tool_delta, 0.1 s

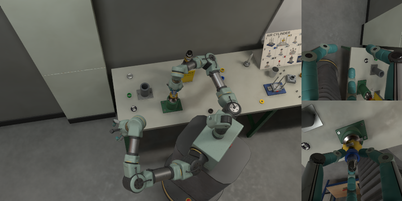R 195 1650 941, 0 100 0, 78 0 -62, 33, tips 0 -23 146, 22 13 146, -22 12 146. L -147 1482 586, -45 87 20, -65 -47 60, 69, tips 0 42 146, 37 -21 146, -37 -21 146. Base. Camera 2692, 2 88 47, 100 -2 0

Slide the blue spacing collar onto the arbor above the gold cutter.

R499497451506499501519t500487500i510506500m490506500 L500500500500500500501t500500500i500500500m500501500 B500500500
